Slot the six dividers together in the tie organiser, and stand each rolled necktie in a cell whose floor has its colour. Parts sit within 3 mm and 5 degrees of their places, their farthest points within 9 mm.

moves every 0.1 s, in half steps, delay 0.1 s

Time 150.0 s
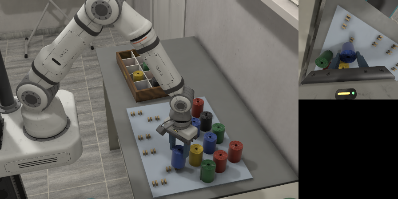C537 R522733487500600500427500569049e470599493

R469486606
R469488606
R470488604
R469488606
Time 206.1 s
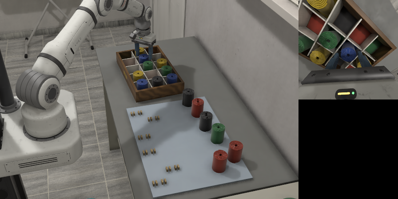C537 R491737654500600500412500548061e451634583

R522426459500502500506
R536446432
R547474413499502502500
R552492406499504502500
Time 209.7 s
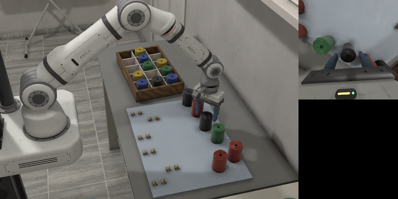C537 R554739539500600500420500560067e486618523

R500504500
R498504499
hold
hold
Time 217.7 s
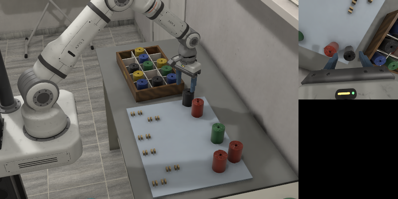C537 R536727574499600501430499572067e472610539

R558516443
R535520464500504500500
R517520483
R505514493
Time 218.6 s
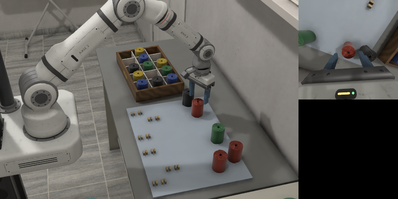C537 R548733561499600500433499574067e481616533

R497530501
R499532502
R500522500501500498500
R498514499
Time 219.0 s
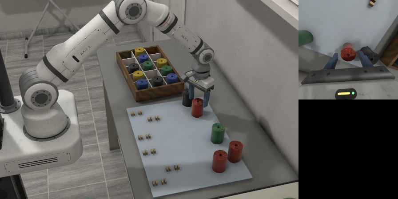C537 R548738561499600500433499574067e483618534

R498508499500500500480
R500506500
hold
R500502500
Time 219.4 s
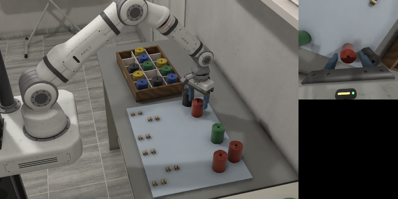C537 R548740561500600500433500574067e483620535

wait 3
R500500500500500500497
hold
hold
R500480500
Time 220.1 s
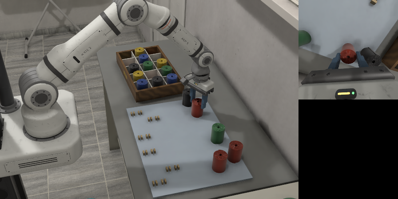C537 R548740561500600500433500574049e483620535

R500456500
R498428499
R494410504
R480410525
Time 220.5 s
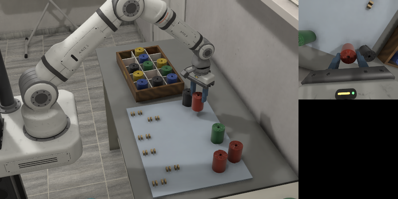C537 R548729561500600500433500574049e480615533

R463424548
R446454570
R436480581
R432496586
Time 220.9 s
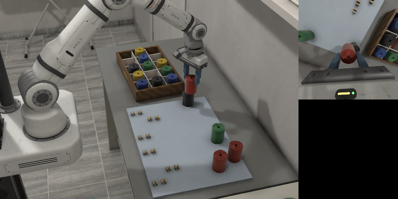C537 R539716572500600500433500574049e471607535

R432502586
R432502586
R432504586500500500500
R434504586
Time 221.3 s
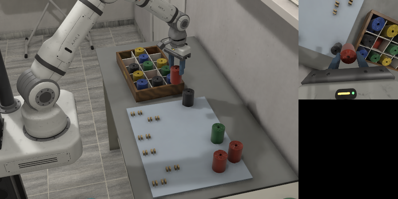C537 R525716590500600500433500574049e464605544

R432504586
R432504586
R434506584
R442516576
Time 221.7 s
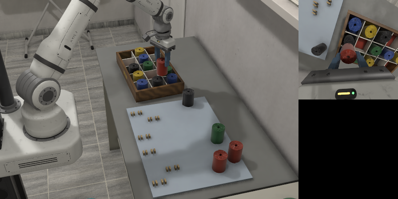C537 R510718609500600500433500574049e457605553

R448526564
R468530539
R487528517
R497520503
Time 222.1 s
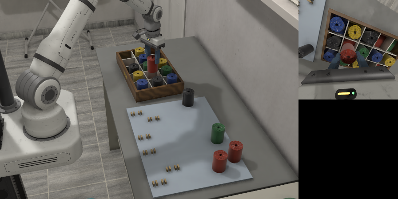C537 R501723620500600500433500574049e453609561

R500512500
hold
hold
hold
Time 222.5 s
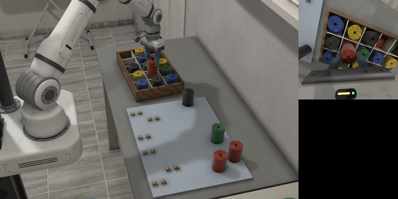C537 R501725620500600500433500574049e454611562

hold
R498514499
R498530499
R500548500
R500554500
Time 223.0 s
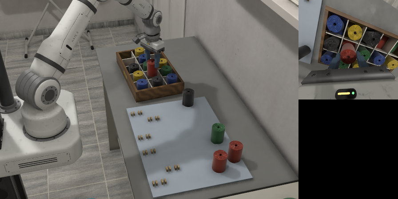C537 R501728620500600500433500574049e455612563

R500548500
R500534500
R500522500
R500516500
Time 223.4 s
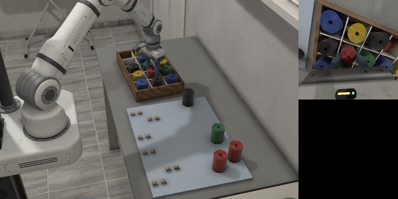C537 R501738620500600500433500574049e457617566

hold
hold
R500504500500500500512
hold
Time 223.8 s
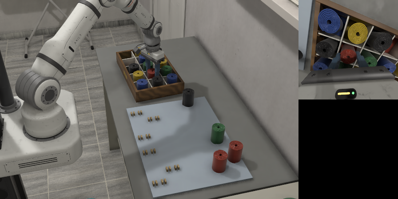C537 R501740620500600500433500574049e458618567

hold
hold
R498498499
R498482499
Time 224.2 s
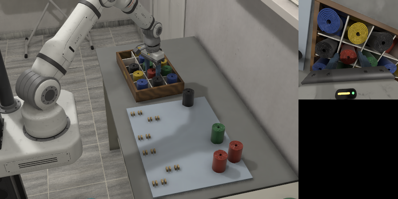C537 R501741620500600500433500574061e458619567

R501462498
R510438491
R521426478500498500506
R540440455500496500500
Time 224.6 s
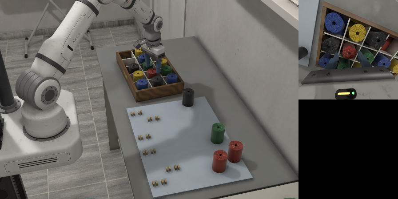C537 R503731619500600500433500574061e456614564

R558466436500494500500
R568490425500494500500
R572502422500492500500
R570508421498492499500
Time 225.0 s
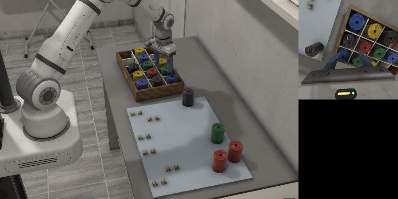C537 R515725605500600501430500571067e460609555

R569510423498494499500
R571510424500494500500
R568510425500494500500
R562514431498494499500
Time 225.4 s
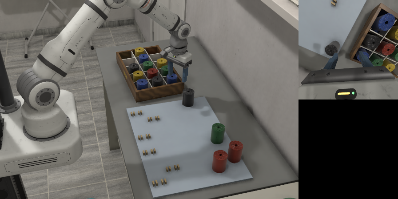C537 R530727589500600501426499567067e468611548

R551518442498494499500
R535520464
R517520483
R504516495
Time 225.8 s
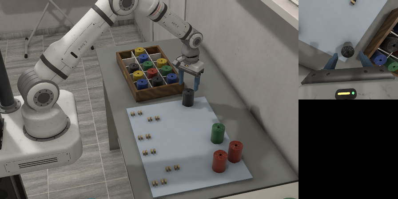C537 R540731579500600500424500565067e475615543

R500508500
hold
hold
hold
R500516500
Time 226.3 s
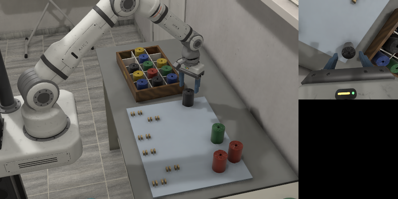C537 R540733578500600500424500565067e476616543

R499530502
R499532502
R499522502
R500514500
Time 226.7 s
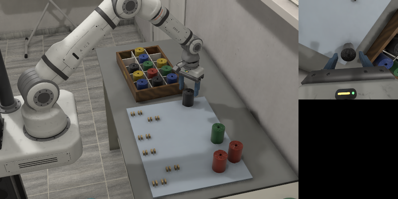C537 R540737579500600500424500565067e478618544

R500510500500500500480
R500506500
R500504500
hold
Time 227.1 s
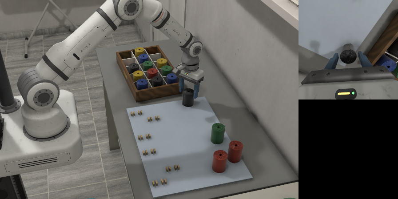C537 R540740579500600500424500565059e479620544

hold
hold
R500500500500500500497
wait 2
R500480500
R500458500
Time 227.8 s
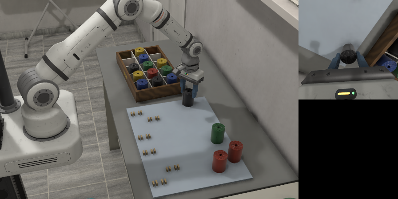C537 R540740579500600500424500565049e479620544

R497432503
R493418512
R483422539
R473438567
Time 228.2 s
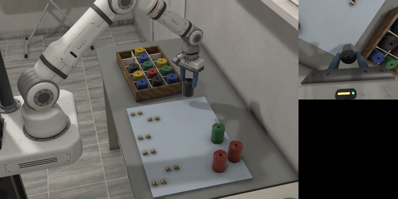C537 R539725581500600500424500565049e474614543

R465464587
R462484595
R459496598
R459496598
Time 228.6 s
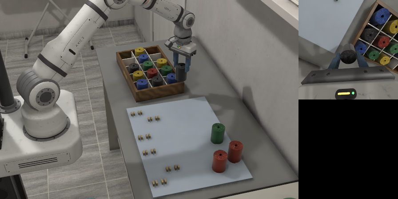C537 R532719599500600499424500565049e468612549

R459498598
R461498599
R461498599
R459498598
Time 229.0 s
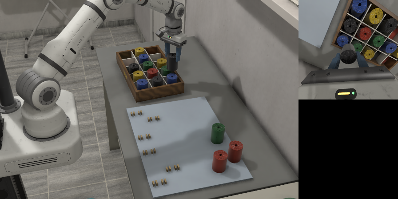C537 R524718618500600499424500565049e465617560

R459498598
R461498599
R462500597
R461502594
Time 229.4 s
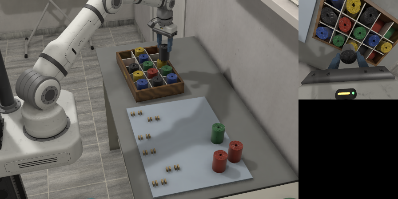C537 R515718641500600499424500565049e461627571

R464514585
R472524570
R484530543
R494526517
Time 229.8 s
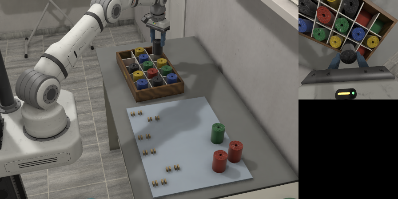C537 R508722658500600499424500565049e458641582

R499518504
R500510500
R500504500
hold
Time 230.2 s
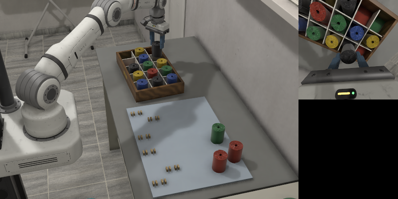C537 R507725659500600500424500565049e458645583

hold
hold
R500514500
R500530500
R500548500
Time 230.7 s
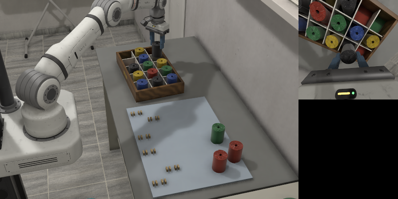C537 R507725659500600500424500565049e458645584

R500554500
R498550499
R500536500
R500524500
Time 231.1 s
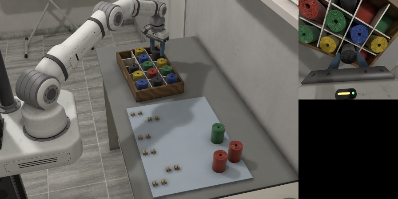C537 R507737659500600500424500565049e459650585

R500514500
hold
hold
R500504500500500500512
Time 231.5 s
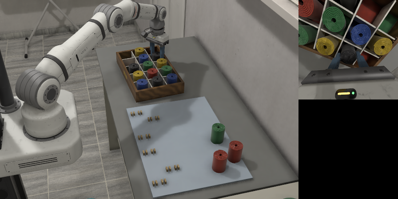C537 R507740659500600500424500565049e459652585

hold
hold
hold
R498488499
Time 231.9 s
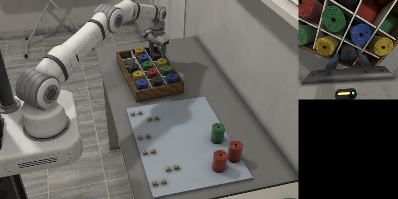C537 R507741659500600500424500565061e459653585

R498468499
R502444490
R508424473500498500500
R517428449500498500506
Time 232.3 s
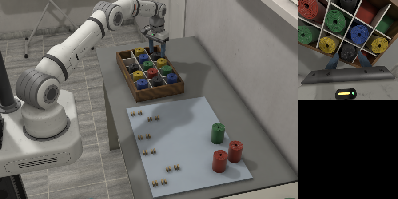C537 R507735658500600500424500565061e459648584

R524450419500496500500
R531478400500496500500
R532494392500496500500
R532500392500496500500
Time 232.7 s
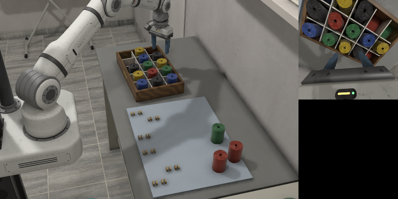C537 R512724643500600500422500563067e460630574

R531502394500496500500
R534502393498496499500
R534504393498496499500
R532502392499496502500
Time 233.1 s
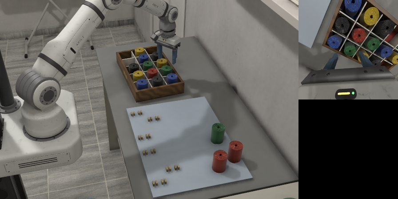C537 R519724620500600501421500561067e463618562

R532502392499496502500
R534502393498496499500
R531504394498496499500
R531502394500496500500
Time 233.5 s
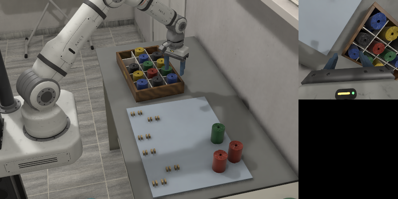C537 R526725597500600500419500558067e467612551

R532502392500496500500
R532502392498496499500
R532504392498496499500
R533502395
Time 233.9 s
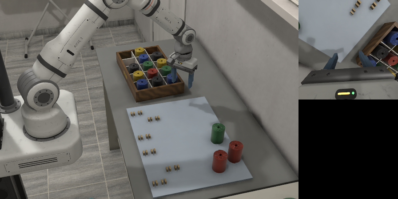C537 R533726574500600500417500556067e470607539

R534502393500496500500
R532504392
R532504392498496499500
R531502394498496499500
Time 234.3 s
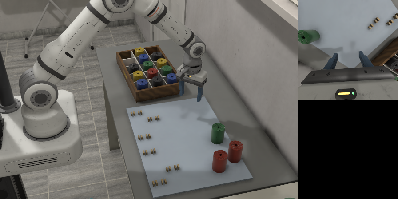C537 R540726552500600501416499553067e474606528

R531502394500496500500
R532502392500496500500
R534502393498496499500
R534504393498496499500
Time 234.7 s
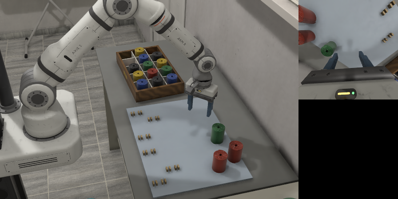C537 R547727529500600501414499551067e478607516

R531504394500496500500
R532502392500496500500
R532502392498496499500
R530504398498496499500
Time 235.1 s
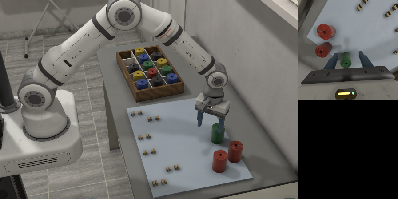C537 R553728506500600501412499548067e482610505

R529508406
R521514427500498500500
R514520456
R507520481
